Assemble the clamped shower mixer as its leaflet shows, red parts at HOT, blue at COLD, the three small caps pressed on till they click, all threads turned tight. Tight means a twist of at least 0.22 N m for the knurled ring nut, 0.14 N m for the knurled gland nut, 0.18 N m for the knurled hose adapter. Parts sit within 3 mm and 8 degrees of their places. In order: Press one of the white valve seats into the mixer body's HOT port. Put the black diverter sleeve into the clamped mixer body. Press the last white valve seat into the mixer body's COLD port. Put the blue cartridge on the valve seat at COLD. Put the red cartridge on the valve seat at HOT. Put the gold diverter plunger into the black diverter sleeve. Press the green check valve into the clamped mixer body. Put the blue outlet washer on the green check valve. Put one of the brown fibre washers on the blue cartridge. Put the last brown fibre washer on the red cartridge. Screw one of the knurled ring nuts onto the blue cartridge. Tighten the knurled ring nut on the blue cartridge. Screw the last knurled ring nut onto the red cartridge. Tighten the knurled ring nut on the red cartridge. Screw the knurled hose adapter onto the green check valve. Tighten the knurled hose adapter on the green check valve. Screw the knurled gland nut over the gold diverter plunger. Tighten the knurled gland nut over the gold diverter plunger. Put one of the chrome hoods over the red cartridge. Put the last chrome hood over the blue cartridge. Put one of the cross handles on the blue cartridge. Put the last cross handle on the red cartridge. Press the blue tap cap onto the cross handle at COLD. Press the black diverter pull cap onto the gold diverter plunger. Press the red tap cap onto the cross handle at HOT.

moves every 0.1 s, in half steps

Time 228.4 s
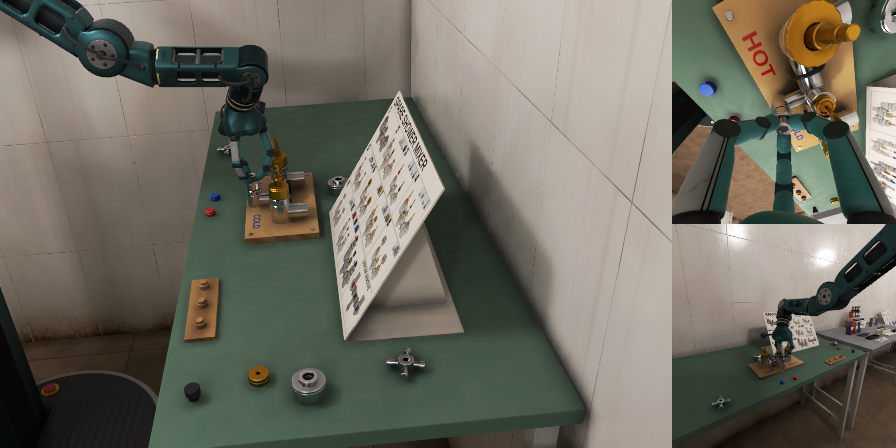C530 R450653566507599488557487419014t500485651i513508652m487508652e392581552

R500502500502618499500
R500502500502618499500
R500502500500616497500
R499502498500616497500
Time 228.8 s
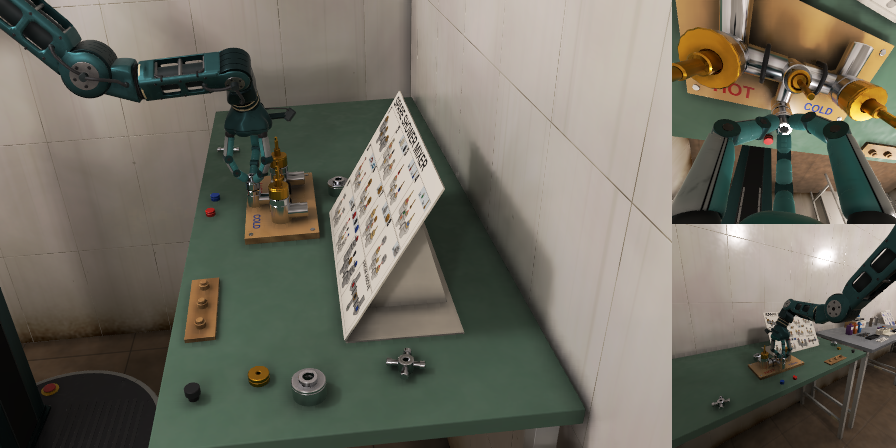C530 R450653566496599487476487404014t500485651i513508652m487508652e383589551

R499502498499616498500
R499502498499618498500
R499502498499608498500
R499502498500568497500
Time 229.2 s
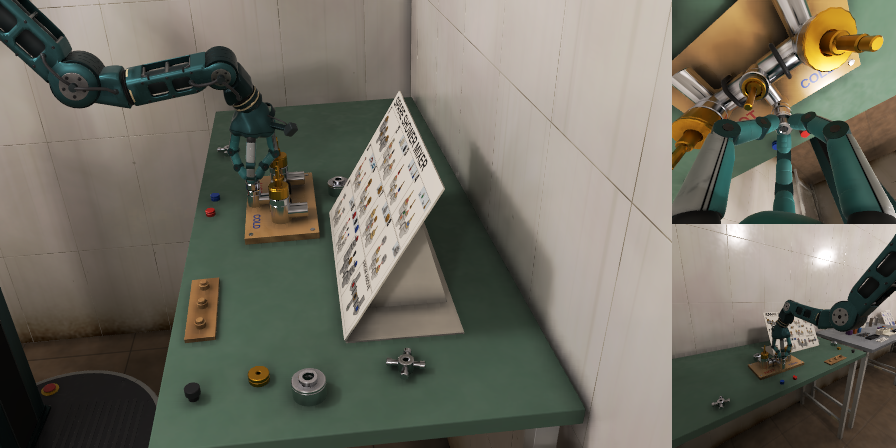C530 R450653566487599495412486454014t500485651i513508652m487508652e377593553

hold
R498502501499504498500
hold
hold
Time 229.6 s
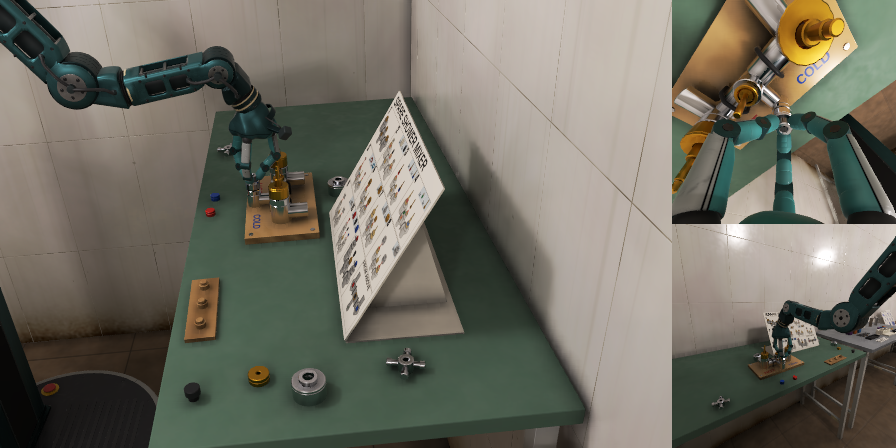C530 R450653566488599496407487464014t500485651i513508652m487508652e376594553

R500502500499498498500t500517491i476486483m524487484
R500502500499496498500t500506497i491495495m509495495
R498502501499492498500t500499500i501500500m499500500
R500502500500484500500t500498500i501501500m499501500
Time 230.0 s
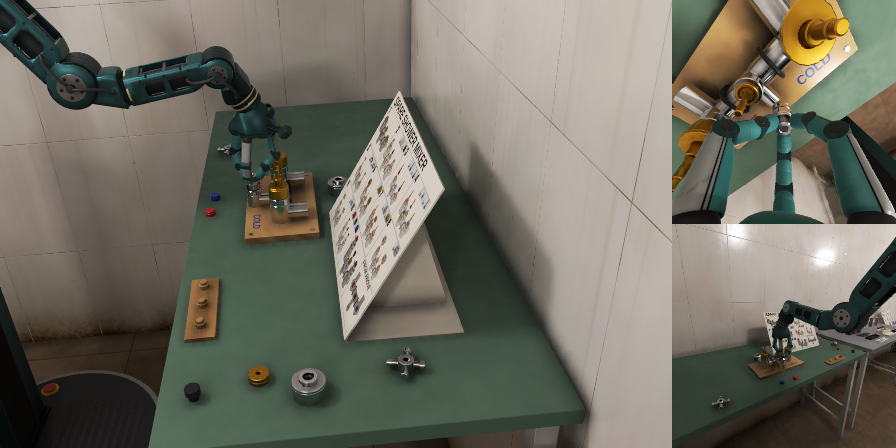C530 R450653566488599495409487461016t500483651i514508652m486508652e376594553

R498502501500446500500t500498500i502501500m498501500
R498500501500404500500t500498500i502501500m498501500
R498500501499384498500t500498500i502501500m498501500
R500500500502382499500
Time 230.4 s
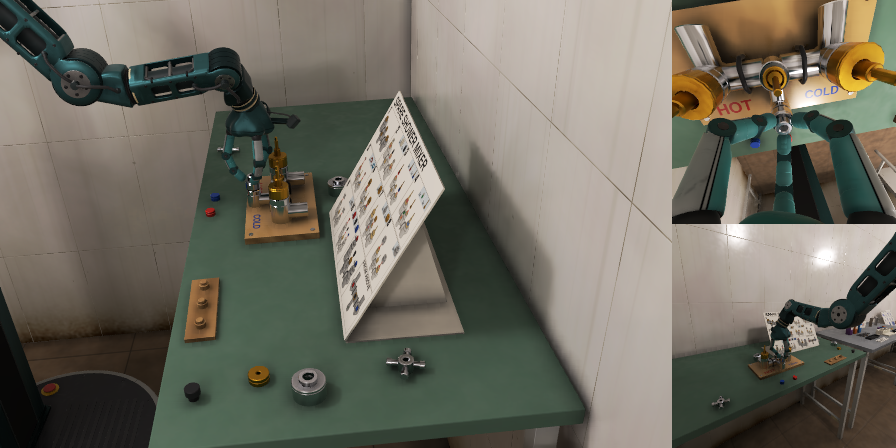C530 R450653566494599488455486412021t500481651i516509653m484509652e379592552

R500500500502384499500t500499500
R500498500500384500500
R500498500500384500500
R500498500501384502500t500501500
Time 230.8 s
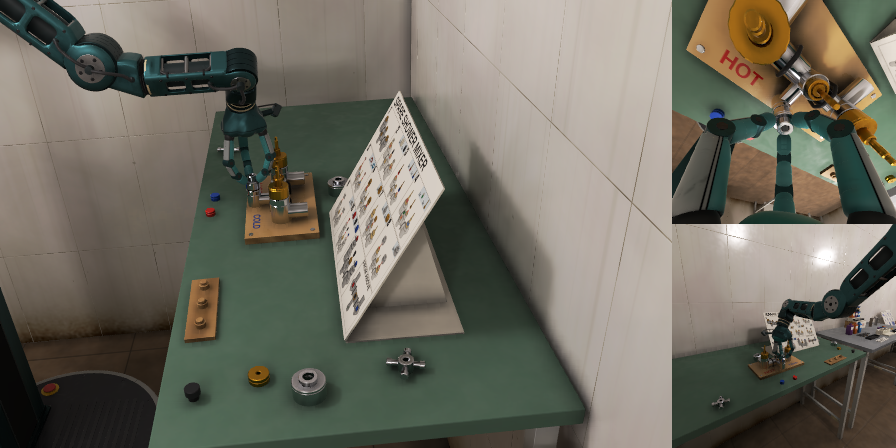C530 R450653566505599488538487409023t500480651i517510653m483510652e387585551

R502500499500384500500
R500500500500382500500i502501500m498501500
R500498500500382500500t500500501
R500498500500384500500
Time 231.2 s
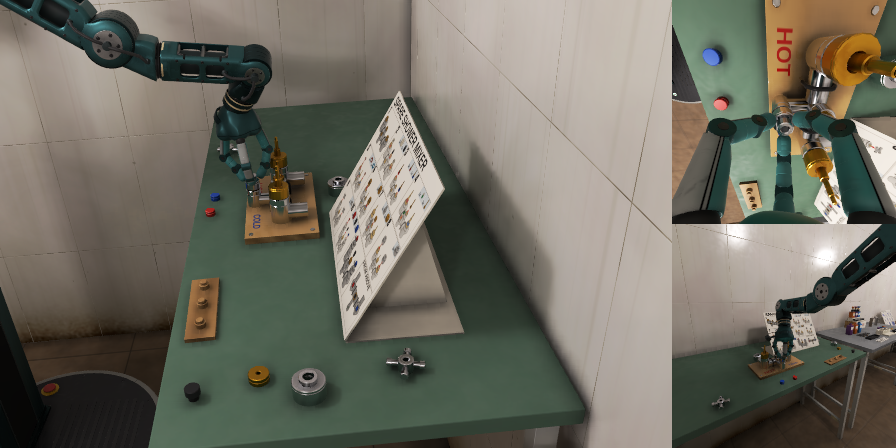C530 R450653566513599496595487471024t500480651i518511653m482510652e396576555

R500498500500384500500
R500500500498384501500
R500500500498384501500
R502498499500384500500
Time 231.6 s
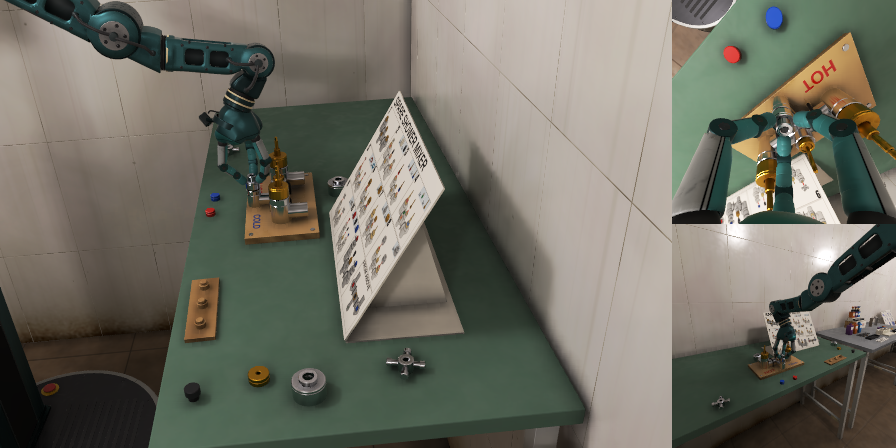C530 R450653566511599507583487554025t500480652i519511653m482511652e397573559

R502500499500382500500
R500502500499382498500t500499500
R500502500499384498500t500498500
R500500500499384498500
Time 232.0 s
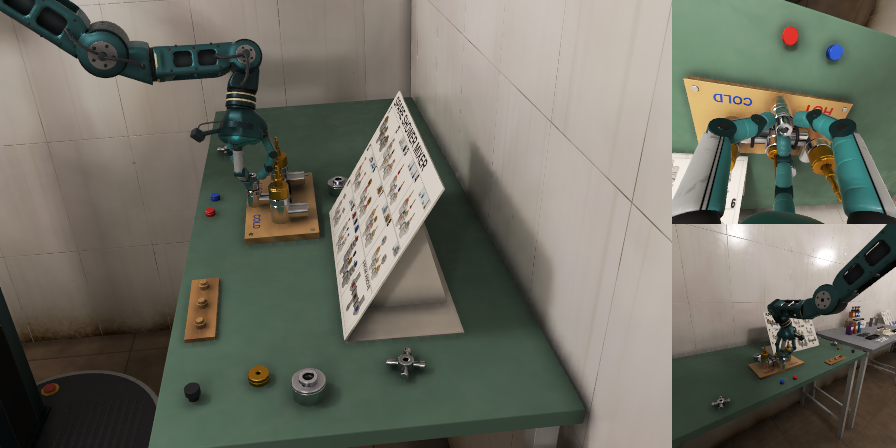C530 R450653566502599513512487598026t500479652i519511653m482511652e389582561

R501500502499384498500m499500500
R501500502500384500500
R500500500500382500500t500500501
R500502500499382498500
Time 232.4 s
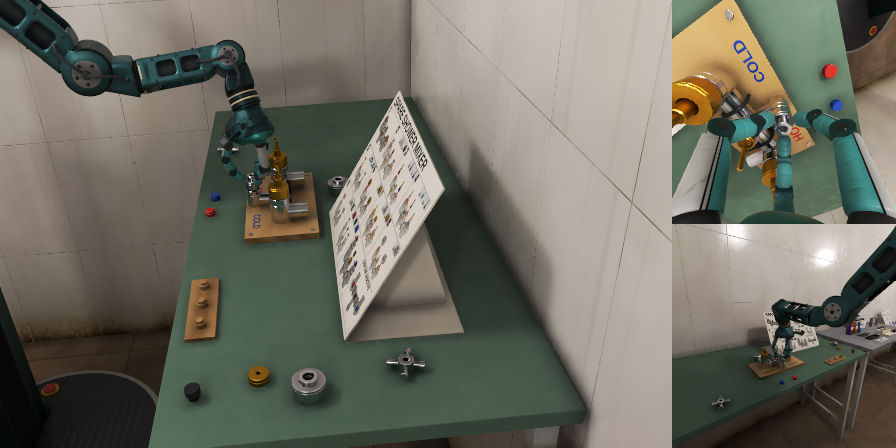C530 R450653566491599509432487572027t500478652i519511653m481511652e381590559

R500502500500384497500
R500500500502392499500
R500500500500432500500
R500500500499476498500
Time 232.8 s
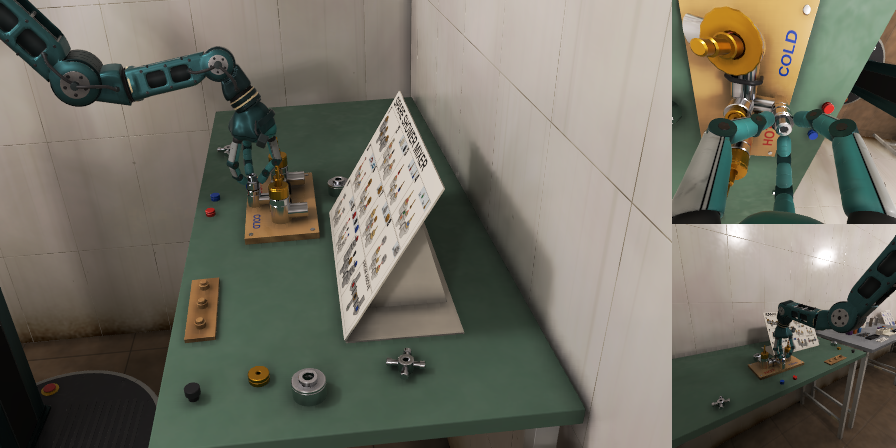C530 R450653566487599502403487519027t500478653i519511653m481511652e376594556

Rt500499500
hold
Rt500504500i497498500m502499501
Rt500506500i495497500m504498501
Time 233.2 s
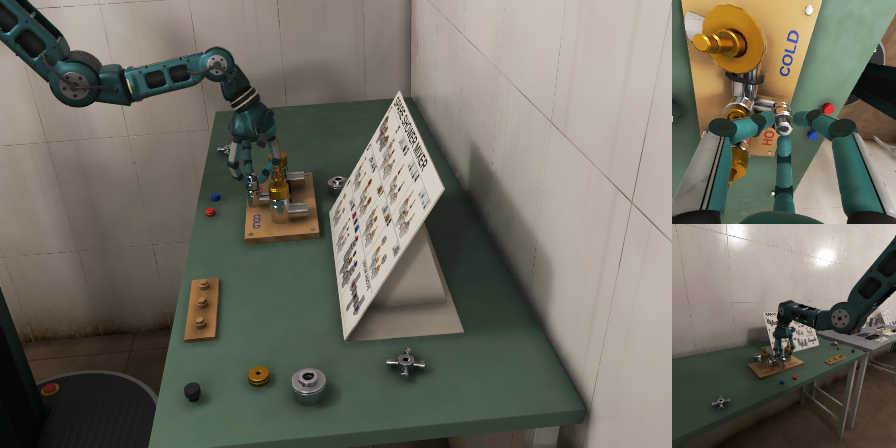C530 R450653566488599502403488519025t500479653i518510653m481511653e375594556

R499500498501502502500m504498500
R500500500501504502500t500500499i495497500m505497500
R498502501500504500500i495497500m505497500
R498502501500506500500t500502499i499499499m501499499
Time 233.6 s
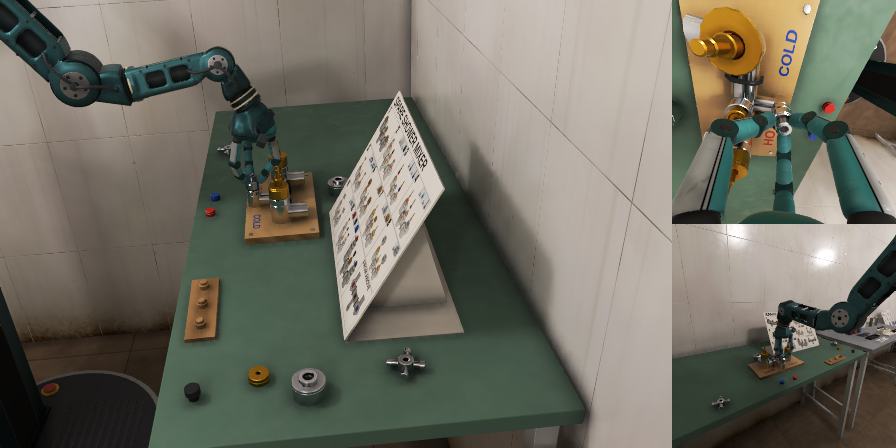C530 R450653566488599503403488521019t500480653i514508654m485508654e376594556

R499500498500508500500t500513495i487493492m512493493
R500502500500512500500t500523490i476486483m523487484
R500502500500522500500t500528484i469482475m531482475
R497502500501558502500t500522488i471483478m528483479
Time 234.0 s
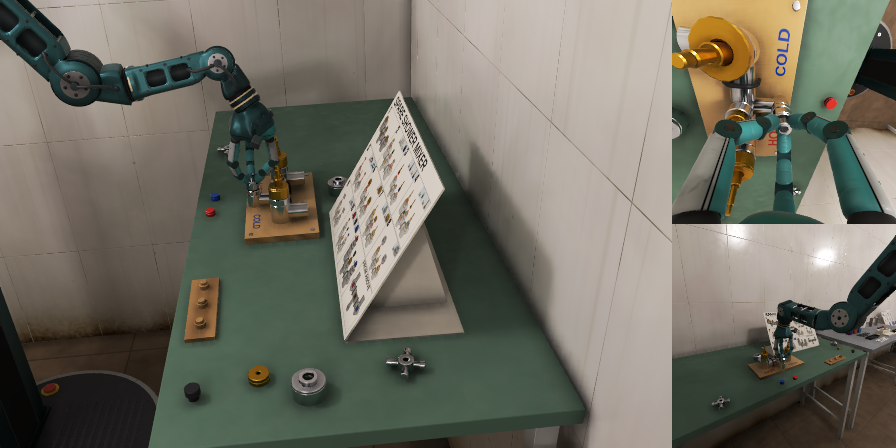C530 R450653566489599505407488535014t500485651i513508652m486508652e376594556

R497502500500596503500t500524485i469482475m531482475
R497502500500612503500
R497502500501616502500
R497502500501616502500
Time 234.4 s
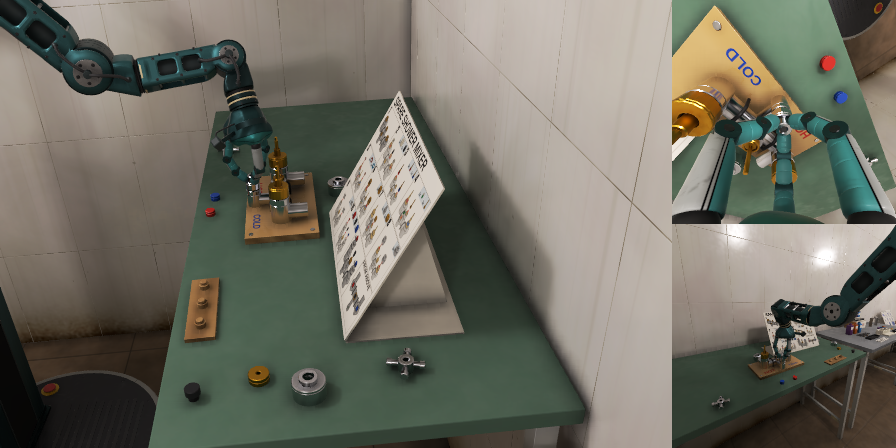C530 R450653566496599512463487592014t500485651i513508652m486508652e381589559

R497502500500616503500
R497502500500616503500
R497502500501616502500
R497502500501616502500
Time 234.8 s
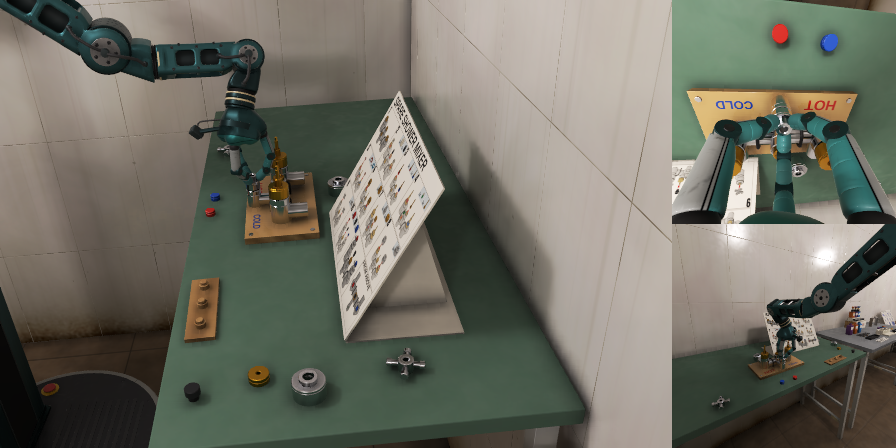C530 R450653566507599511546487588014t500485651i513508652m486508652e391581561

R497502500501616502500
R497502500503614500500
R498502501503614500500
R498502501503616500500
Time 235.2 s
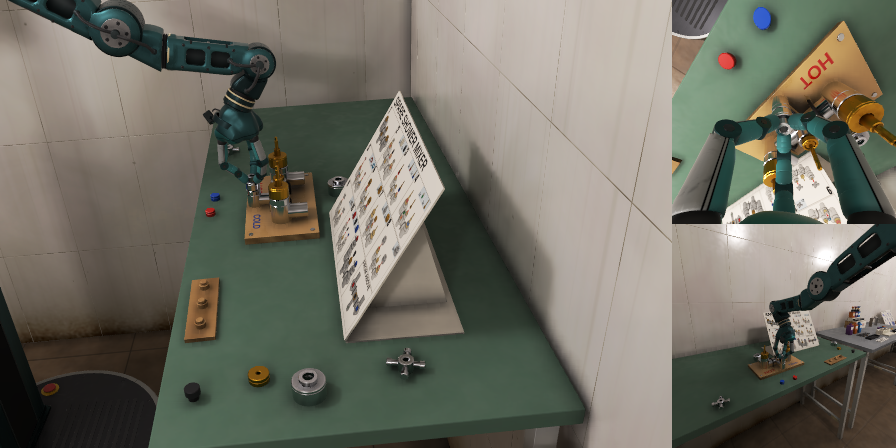C530 R450653566512599502597487523014t500485651i513508652m486508652e398572559

R498502501502616499500
R498502501502616499500
R498502501502616499500
R500502500502616499500
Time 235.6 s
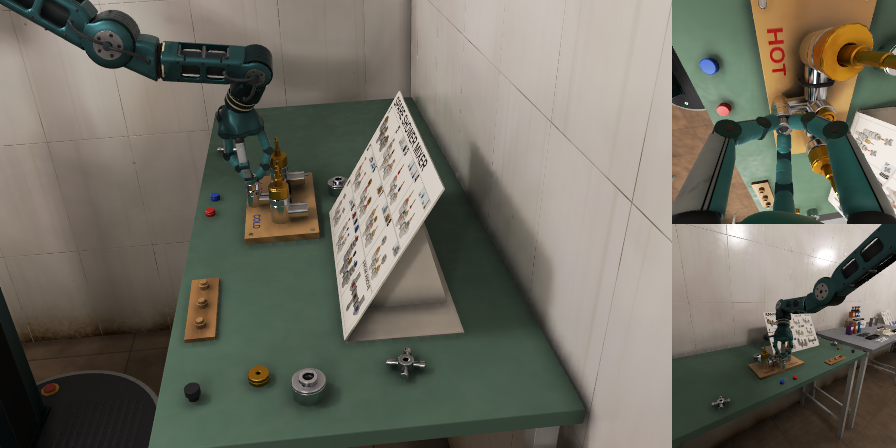C530 R450653566510599492580487442014t500485651i513508652m486508652e396576554

R500502500502616499500
R500502500500616497500
R500502500500618497500
R500502500500618497500
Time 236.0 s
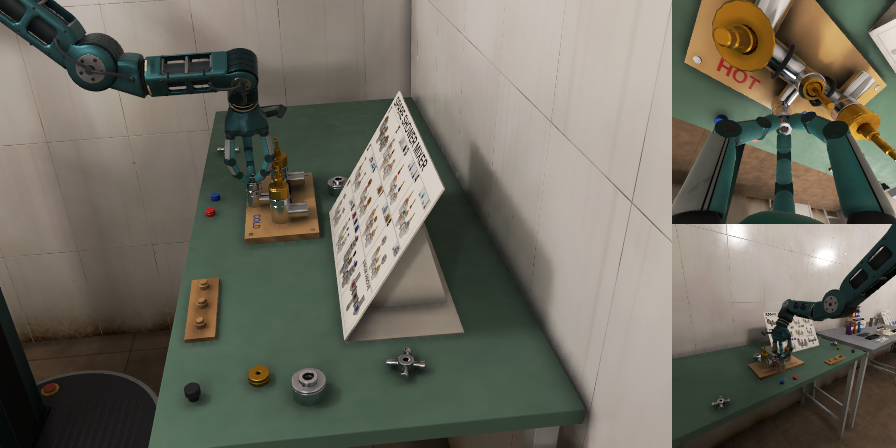C530 R450653566500599487508487401014t500485651i513508653m486508652e387585551

R499502498500616497500
R499502498499616498500
R499502498499618498500
R499502498499616498500
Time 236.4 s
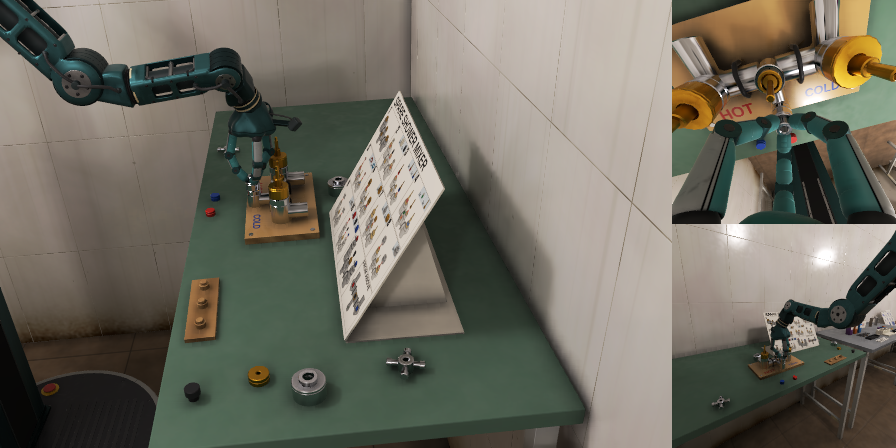C530 R450653566490599491430487430014t500485651i513508653m487508652e379592552

R499502498499608498500
R499502498498568497500
R497502500498526497500
hold
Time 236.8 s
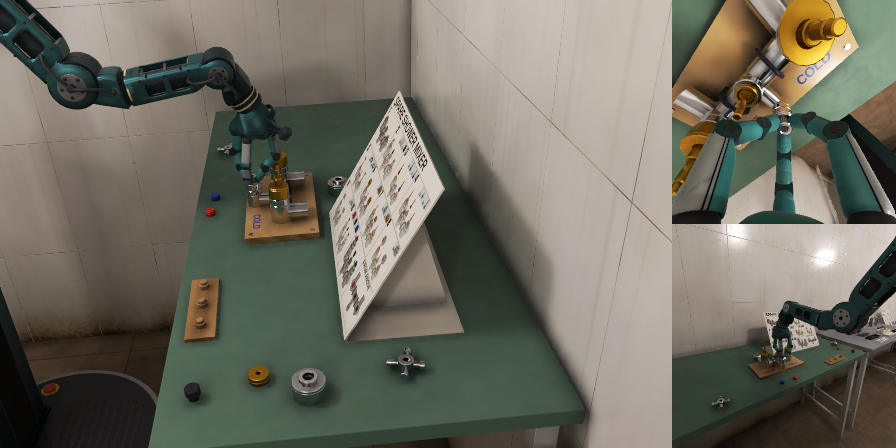C530 R450653566488599496407487465014t500485651i513508653m487508652e376594553

hold
R497502500499496498500t500518490i475486482m524486483
R497502500499494498500t500506497i491495495m509495495
R497502500498492501500t500499500i501500500m499500500
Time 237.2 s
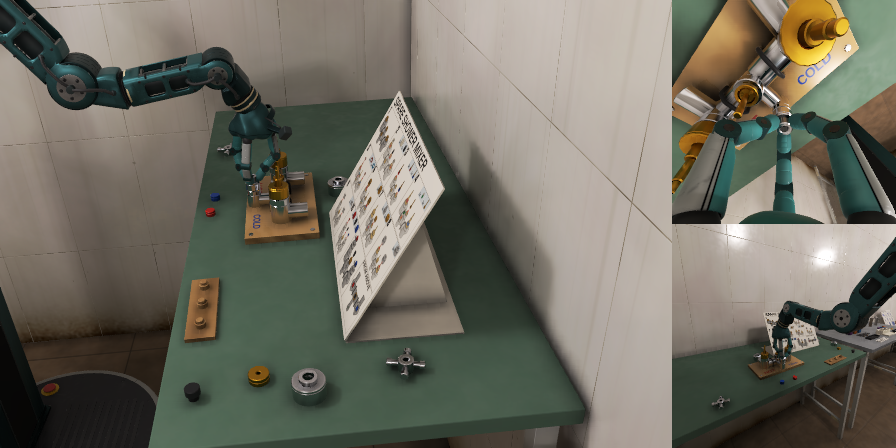C530 R450653566488599496408488462014t500485651i514508653m486508652e375594553

R497502500498484501500t500499500i501501500m499501500
R497502500500446500500t500498500i502501500m498501500
R497502500499406498500t500498500i502501500m498501500
R498502501499384498500t500497500i503502500m497502500
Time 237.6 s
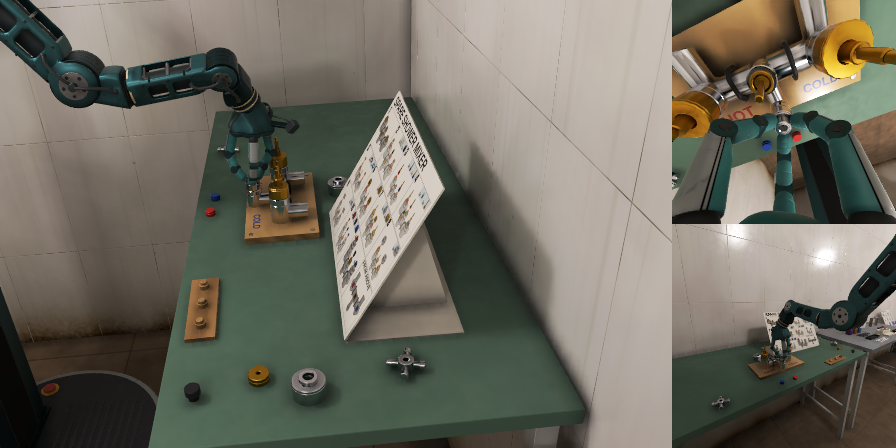C530 R450654566491599490436486424020t500481651i516509653m484509652e377593552

R500500500502380499500
R500500500502382499500t500498500
R500500500500384500500
R502498499500384500500
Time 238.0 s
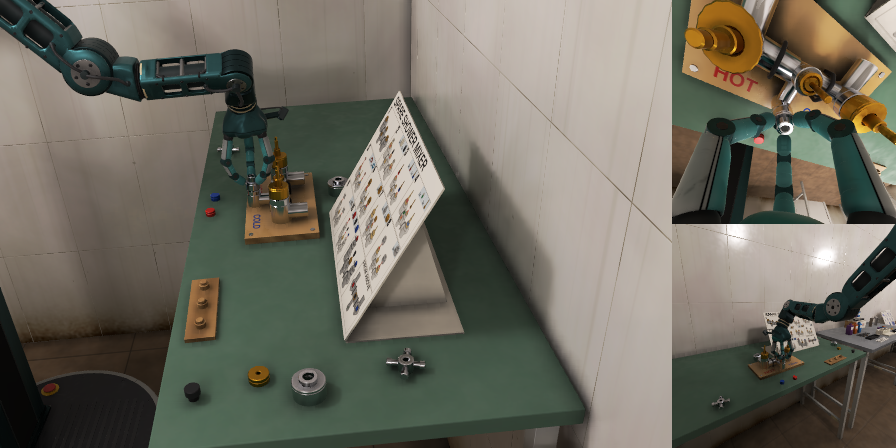C530 R450654566502599487518486403025t500479651i518510653m482510652e385587551

R502498499500384500500i501501500m499501500
R500498500500384500500t500501500
R500498500501382502500
R500498500501382502500t500500501
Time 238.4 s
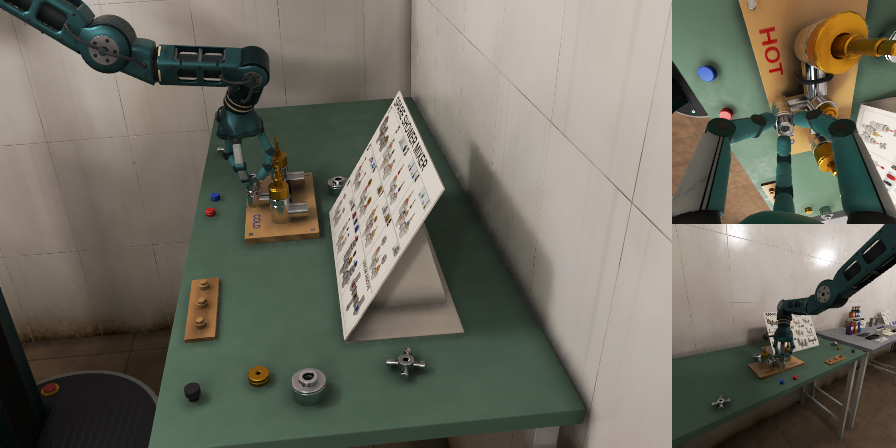C530 R450654566511599494586487451026t500480651i519511653m481511652e394578553

R500498500500384500500t500499501
R500500500500384500500
R500500500500384500500
R500498500500382500500t500499500
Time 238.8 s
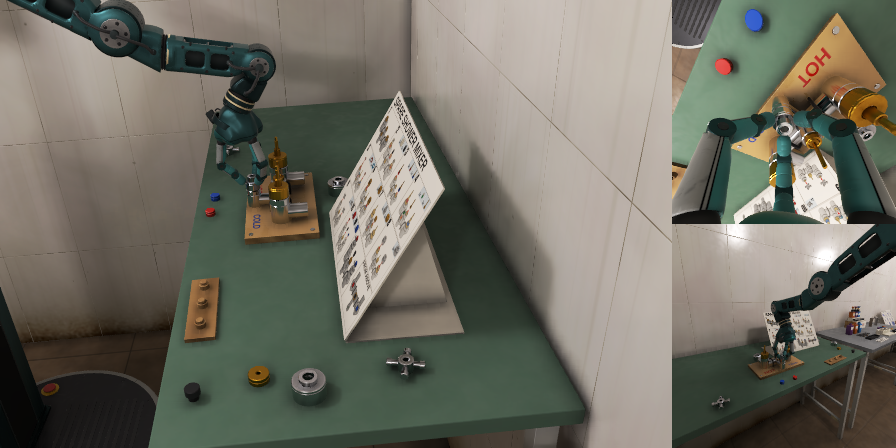C530 R450654566512599505593487534026t500479652i519511653m481511652e399572558

R500500500499384498500
R502500499499384498500
R500500500499384498500
R501500502499382498500
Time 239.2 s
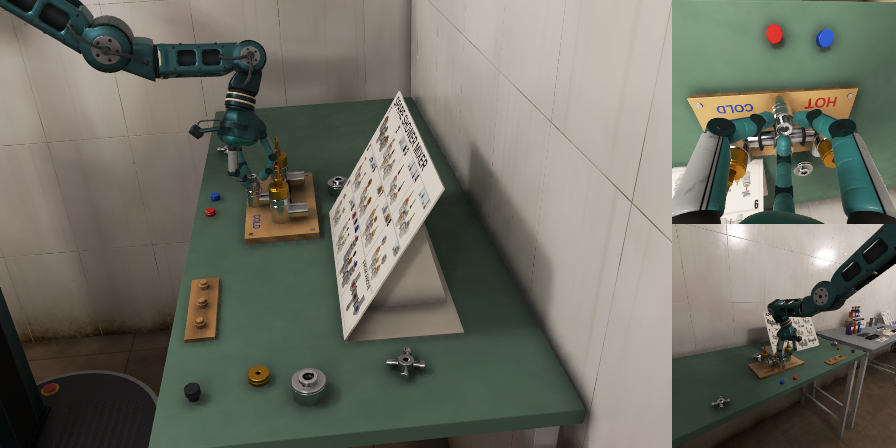C530 R450653566504599513533486593027t500478652i519511653m481511652e392579560

R501502502499382498500
R500502500499384498500
R500500500499384498500
R500500500500384500500
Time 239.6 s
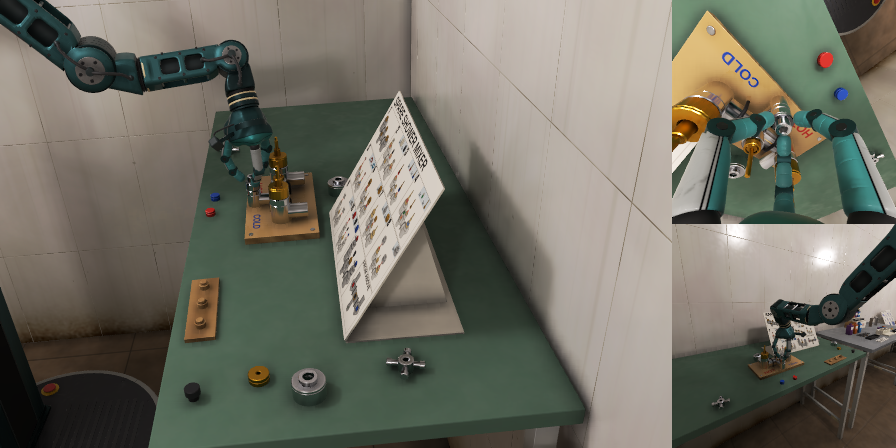C530 R450653566493599511450487585027t500478652i519511653m481511652e382588559

R500500500500384500500
R500502500499384498500
R501500502500392497500
R500500500500432497500
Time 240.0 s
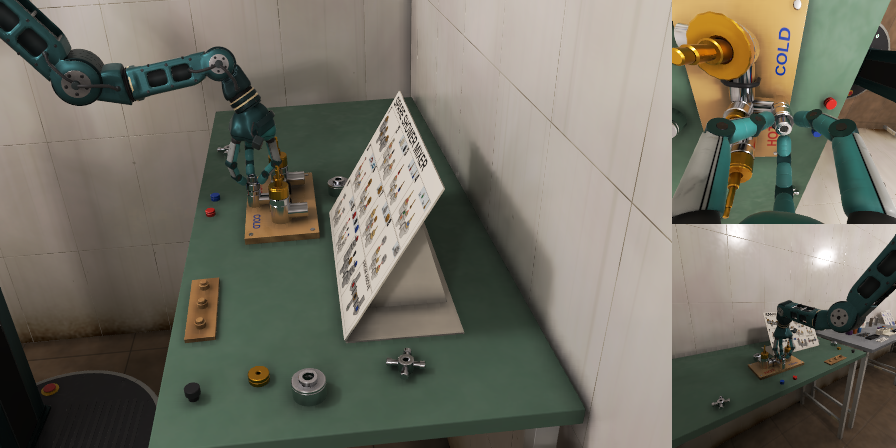C530 R450653566488599503404487523027t500478652i519511653m481511652e376593556

R500500497500474500500
R499500498500496500500
hold
hold
Rt500502500i497498499m502499500
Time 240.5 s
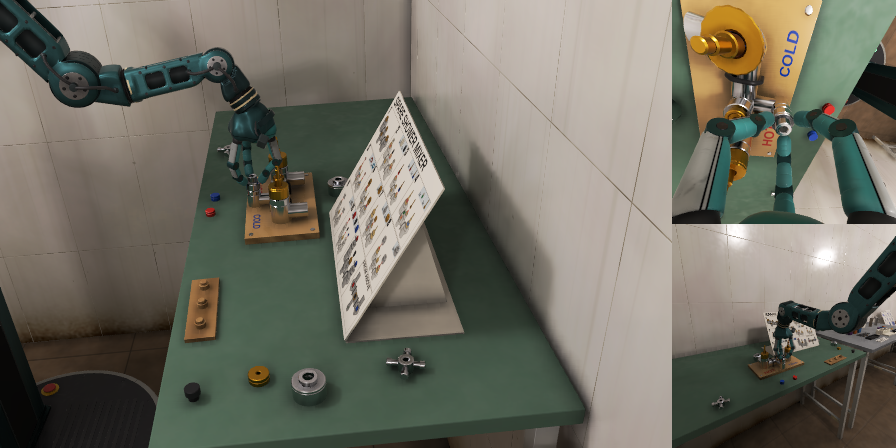C530 R450653566488599502403488519027t500478652i519511653m481511652e375594555

Rt500504500i495497499m504498500
hold
Rt500501500i496498500m504498500
Rt500498500i496498500m504498500
Ri496498500m502499500
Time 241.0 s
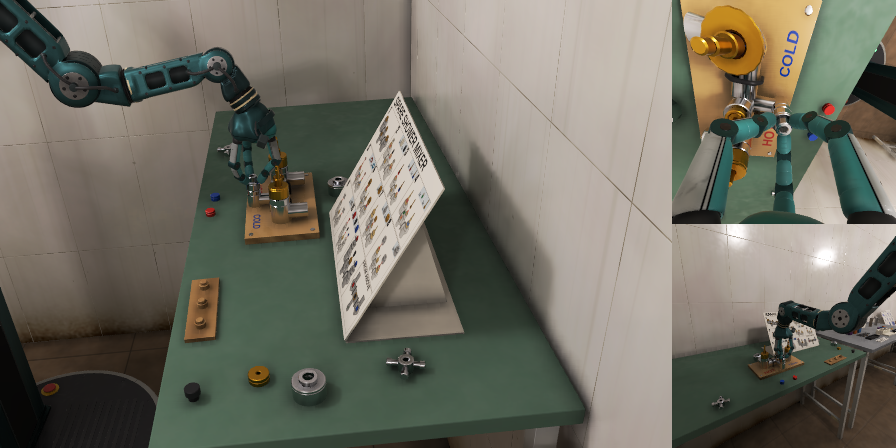C530 R450653566488599502403488519019t500480652i514508653m485509653e375594555

Rt500505498i494497497m507496497
Rt500518493i480489487m521488487
Rt500523489i474485481m527485481
Rt500519490m526485481
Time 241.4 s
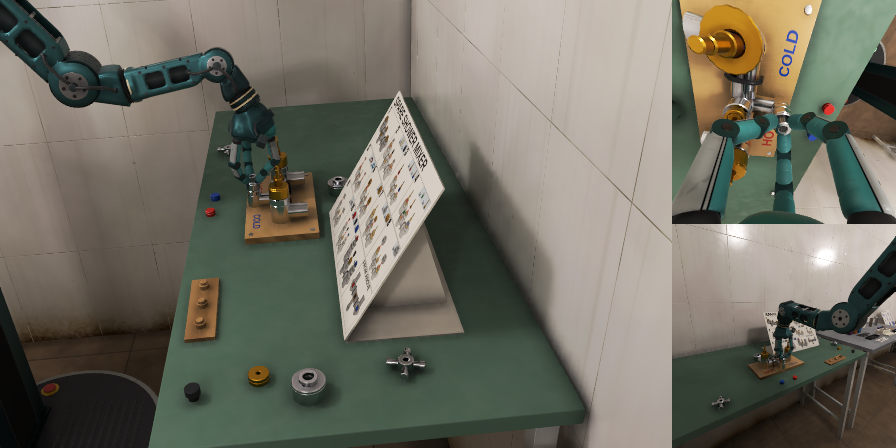C530 R450653566488599502403488519014t500483651i512507652m486508652e375594555

R500502500500506500500
R500502500501542502500i475486481
R499502498501582502500t500519489i473485479m528484479
R499502498498602501500t500518490i474485480m527485480
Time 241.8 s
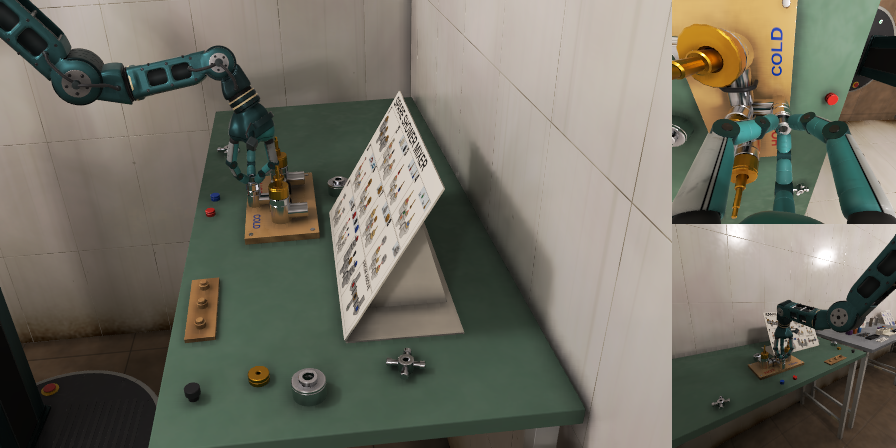C530 R450653566489599507413487547014t500484651i512507652m487508652e377593557

R499502498498604501500t500520489i471484478m529484478
R499502498500604500500t500523487i468482474m532482474
R499502498500604500500t500525485i466481470m535481470
R499502498500604503500i466481470m535481470
